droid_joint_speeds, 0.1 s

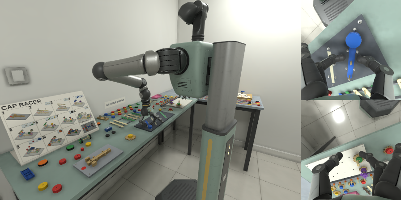R joints 114 90 -121 126 -84 -4 41, 348 -442 113, 1 0 -100, 11 99 0, 41, tips 0 -31 145, 23 102 129, 0 28 146, -23 102 129. L joints 83 34 -113 128 -66 -17 61, 327 112 12, -5 -9 -99, 47 88 -10, 24, tips 0 22 129, 23 -101 131, 0 -20 131, -23 -101 130. Torso joints 742. Base. Camera -343 751 460, 69 -67 -27, -70 -71 -1

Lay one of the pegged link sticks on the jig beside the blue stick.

[0.00, 0.00, 0.00, 0.00, 0.00, 0.00, 0.00, 0.67, 0.000, 0.000, 0.000, 0.000, 0.000, 0.000, 0.000, 0.000, 0.000, 0.000, 0.000, 0.000, 0.15, 0.04, 0.09, 0.13, -0.12, 0.17, 0.03, 0.81, 0.000, 0.000, 0.000, 0.000, 0.000, 0.000, 0.000, 0.000, 0.000, 0.000, 0.000, 0.000, 0.000, 0.000, 0.000, 0.00]
